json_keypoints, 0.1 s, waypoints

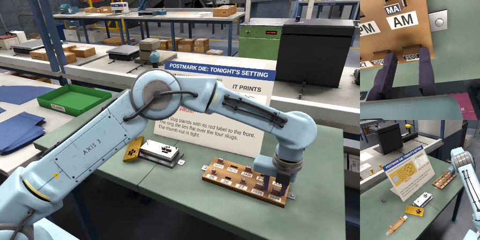R 514 -459 36, -1 0 -100, 1 -100 0, 33. Base. Camera -10 -473 542, 74 45 -51, 49 -87 -6
{"arm": {"points": [514.2, -459.1, 155.8, 513.4, -432.2, 35.9, 513.7, -485.4, 35.8]}, "base": [0.0, 0.0, 0.000]}

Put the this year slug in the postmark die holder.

{"arm": {"points": [514.0, -460.1, 154.8, 512.9, -433.5, 34.8, 513.2, -486.7, 34.8]}, "base": [0.0, 0.3, 0.000]}
